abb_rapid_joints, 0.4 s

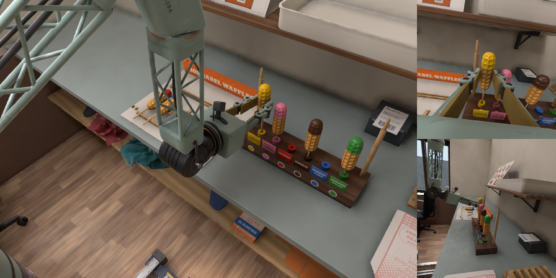R joints 20 54 131 -20 -81 -2, 879 -192 971, 97 0 -24, 1 -100 0, 37. Torso joints 154. Camera 252 -576 1622, 48 47 -74, 65 -76 -7
MoveAbsJ [20.4,54.3,131.0,-20.3,-81.0,-2.1], vmax, fine, tool0;
g_MoveTo 36.9;
Set_torso [154.5];

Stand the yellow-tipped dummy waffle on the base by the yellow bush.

MoveAbsJ [20.4,54.6,130.9,-20.2,-81.1,-2.2], vmax, fine, tool0;
g_MoveTo 33.1;
